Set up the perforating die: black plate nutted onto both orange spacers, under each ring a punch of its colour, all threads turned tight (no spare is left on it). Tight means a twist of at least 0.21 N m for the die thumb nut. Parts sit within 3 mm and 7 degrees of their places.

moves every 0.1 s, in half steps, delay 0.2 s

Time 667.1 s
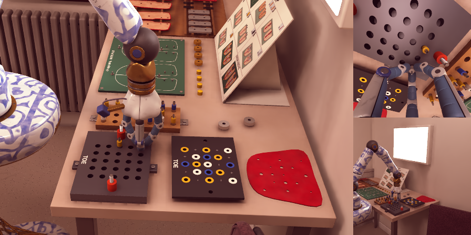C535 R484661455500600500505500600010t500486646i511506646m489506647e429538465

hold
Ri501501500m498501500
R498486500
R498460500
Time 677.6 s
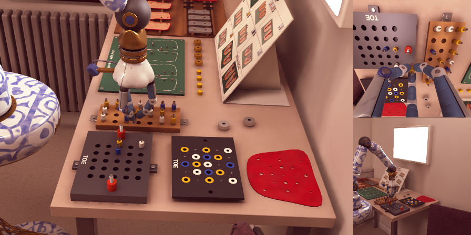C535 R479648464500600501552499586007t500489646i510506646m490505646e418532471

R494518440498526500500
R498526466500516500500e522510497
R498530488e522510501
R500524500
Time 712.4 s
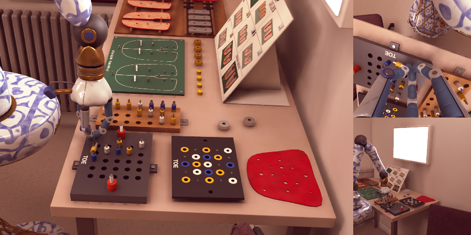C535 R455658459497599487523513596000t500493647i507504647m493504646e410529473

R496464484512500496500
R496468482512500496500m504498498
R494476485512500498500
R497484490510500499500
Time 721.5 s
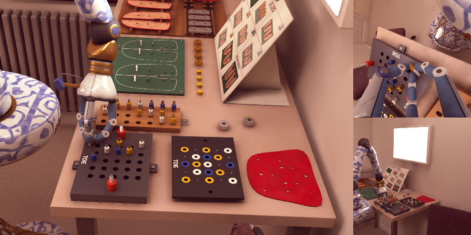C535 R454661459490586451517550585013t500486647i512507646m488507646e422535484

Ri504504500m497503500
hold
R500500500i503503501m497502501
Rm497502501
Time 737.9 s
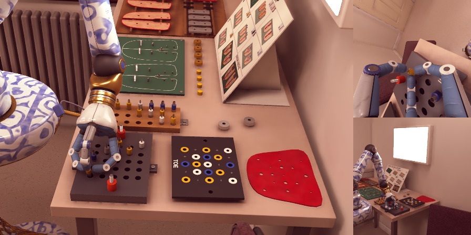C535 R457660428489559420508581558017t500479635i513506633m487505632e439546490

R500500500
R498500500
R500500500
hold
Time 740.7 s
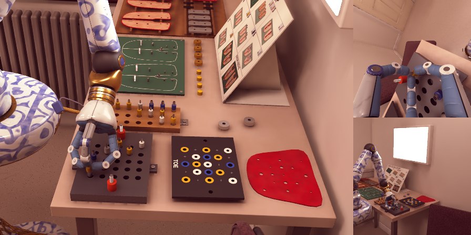C535 R457658428489559420508581558012t500486631i512506633m487506633e437545489

hold
Ri497500499
hold
hold
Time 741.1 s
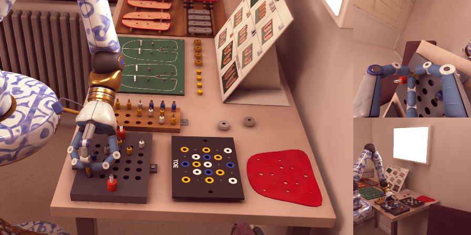C535 R457658427489559420508581558012t500486631i513506632m487506632e437545488

R500500500498500500500
R500500502496500501500
R500500502494500501500
R501502504494500501500
R502504504494500501500
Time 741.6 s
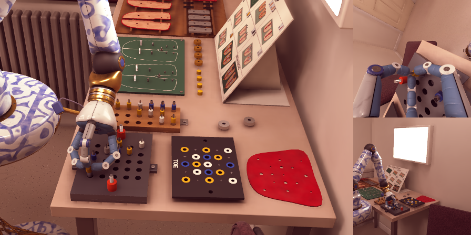C535 R457658428489558419508582557012t500486631i513506632m487506632e438545489

R502504504
R501504504498500500500
R501504504
R500498500m503501499
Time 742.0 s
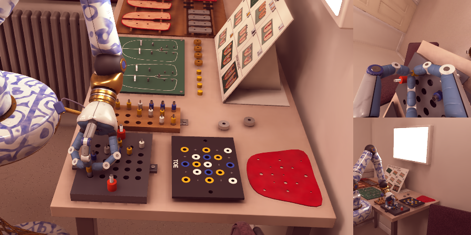C535 R457658428489554417507584554013t500485632i513505633m487506632e440547491

hold
hold
Rm502499499
hold
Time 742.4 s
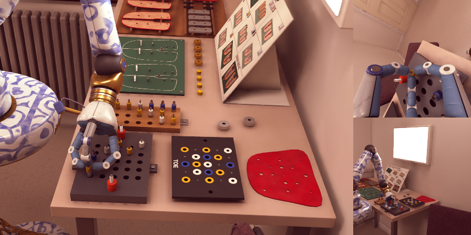C535 R457658428489554417508584554013t500485632i513506633m487507632e439547491

hold
R502500500i498499499
hold
hold
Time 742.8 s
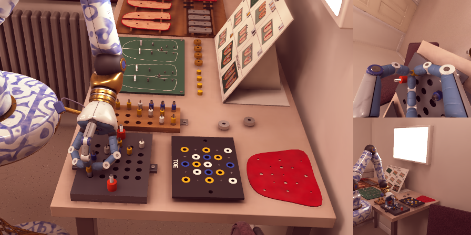C535 R457658428489554417508584554013t500485632i513506633m487506633e439547491

R502498498
R502500498
hold
Ri497500498
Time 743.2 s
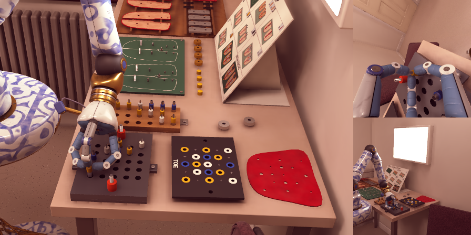C535 R457658428489554417507584554013t500485632i513506633m487506632e439547491

R500502500
hold
R500504500m503500498
R500504502
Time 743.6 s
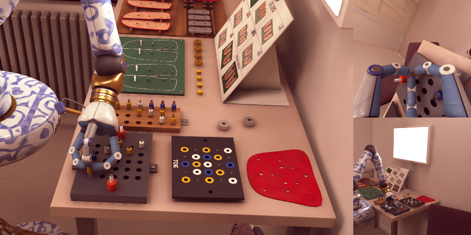C535 R458658428489554417507584554012t500486631i512506632m487506633e440547491

hold
hold
R498500500
Rm503499499
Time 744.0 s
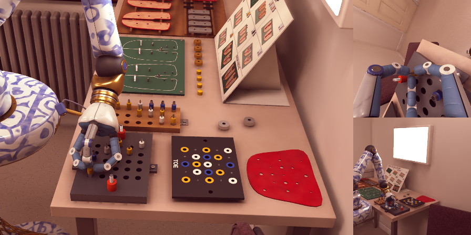C535 R458659428489554417507584554012t500486631i513506632m487506632e440548492

R500500500
hold
R500502500
hold
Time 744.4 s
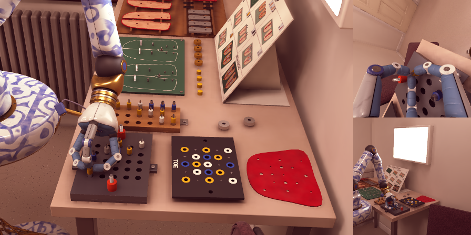C535 R457659428489554417507584554012t500486631i513506632m487506633e440548492

R498502502
R498504502
hold
hold
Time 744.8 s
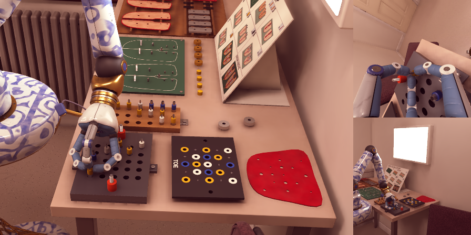C535 R457660428489554417508584554012t500486631i513506632m487506633e441548492

hold
hold
Rt500499501i499501499m501501499
Rt500496501i502502500m498502499
R500498498t500494501i504504500m496504500
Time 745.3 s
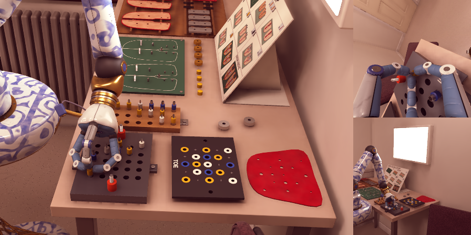C535 R457660428489554417508584554012t500486631i512506632m487506633e441549492

Ri505503500
hold
hold
hold
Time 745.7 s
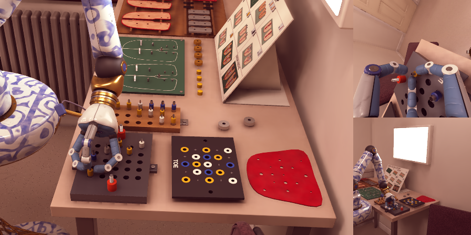C535 R457660428489554417507584554021t500481632i515509632m484509633e441549492

hold
R500498500
R500496500
R500488500
R500482500
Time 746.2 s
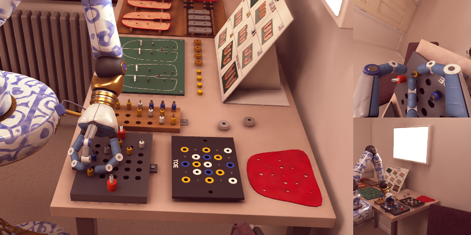C535 R457660428489554417507584554024t500480632i518510632m483510633e441548492

R500474500508504499500
R502468500516506498500
R502466500528510494500
R500470502537514493500
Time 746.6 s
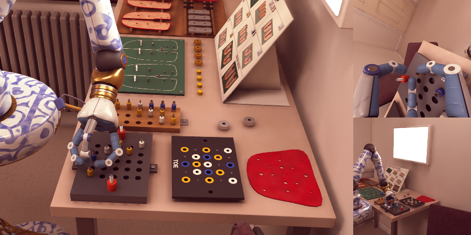C535 R457655428488557419509582557024t500480632i518510632m483510633e437545490

R500474502545516492500
R501478506551518487500
R501482510553520485500
R502484512552520483500
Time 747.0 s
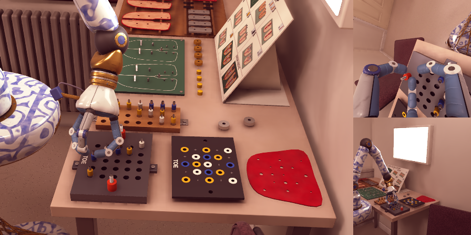C535 R457650430484579441520561576024t500480632i518510632m483510633e423534478

R502488516550518481500
R502490518548516482500
R502494518542514482500
R500498516534512485500
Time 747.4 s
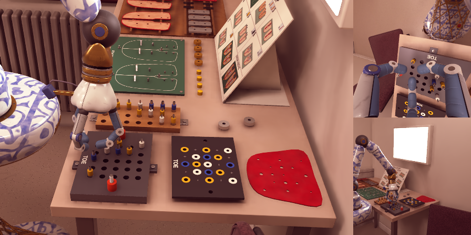C535 R458647434490597476537526589024t500480632i518510632m483510633e411529469

R500498512523510489500
R501498508513506494500
R501500504508502497500
hold
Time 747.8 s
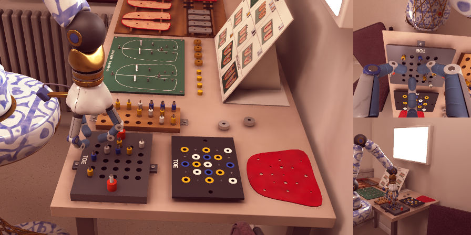C535 R458647437499600497546503589024t500480632i518510632m483510633e406528466

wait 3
Rt500498502i501501502m498501501
Rt500487510i511507510m488507510
Rt500465516i531518516m469518516
Rt500449513i543525513m456525513
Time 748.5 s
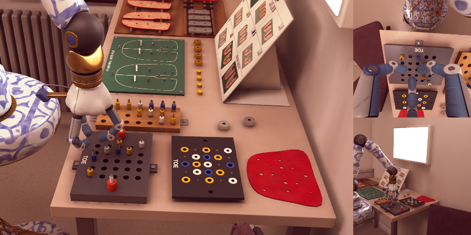C535 R458647438500600500546500589025t500480633i518510633m483510633e406528465

Rt500457505i541524505m459524505
Rt500471498m473515498
Rt500486497i514508497m486508497
hold
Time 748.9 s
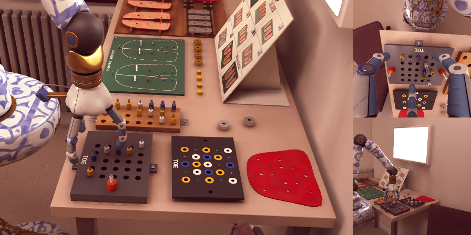C535 R458647438500600500546500589118t500432649i557533649m443533650e406528465

hold
R502500504t500504500i498499500m502499500
R507500509t500514500i493496500m507496500
R510500515i490494500m510494500
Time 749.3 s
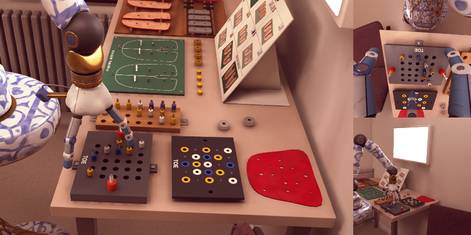C535 R458647438500600500546500589142t500418646i571541647m429541647e406528465

R513500521t500510500i490494500m509494500
R517500524500498500500t500506500i491495500m509494500
R522500527i490494500m509495500
R524498531t500504500i490494500m510495500
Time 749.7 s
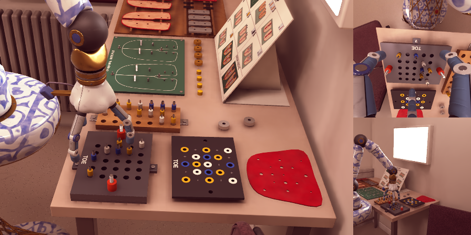C535 R460647441500600500547500589124t500432647i561535647m439536647e406528466

R522498531t500505500i491495500m509495500
R522500529500498500500t500506500i490494500m509495500
R522500529t500507500i490494500m510494500
R522500531t500508500i490494500m510494500
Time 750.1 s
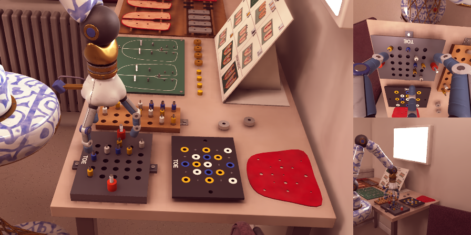C535 R465647447500600499546501589103t500438647i550529647m449529647e409529467

R522500531t500508500i490494500m510494500
R522500531502498500500t500508500i490494500m510494500
R524500531t500508500i489494500m511494500
R522500529t500510500i489494500m511494500
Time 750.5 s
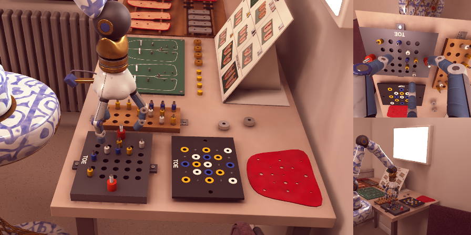C535 R470647453499600499545501589080t500447647i538522647m460523647e411530469

R522498529500498500500t500512500i489494500m511494500
R522498529t500512500i489494500m511493500
R522500529t500513500i489493500m511493500
R522500531t500513499i494497499m510494499
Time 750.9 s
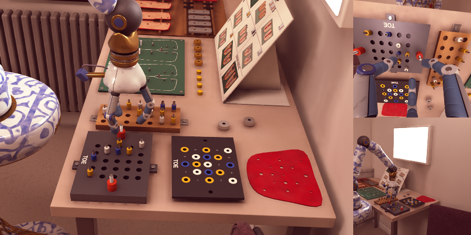C535 R475647460499600500544501590053t500458647i526515647m473516647e414531470

R522500529500498498500t500513499i494497499m506497499
R522500529t500512500m504498500
R522500529t500501500i497498499m503499499
R524500531500498500500t500500499i495497498m505497498
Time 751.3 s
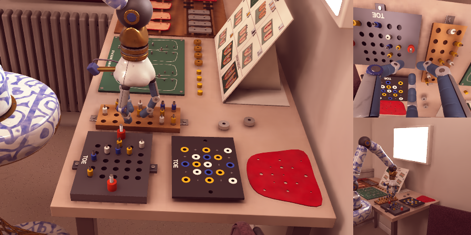C535 R480647467500600500543501590027t500474646i517510647m484509647e418532472

R524500531t500503500i499499500m501499500
R522500529t500504499i499499499m502499499
R522498529502498500500
R522500529t500501501i501501501m499501501
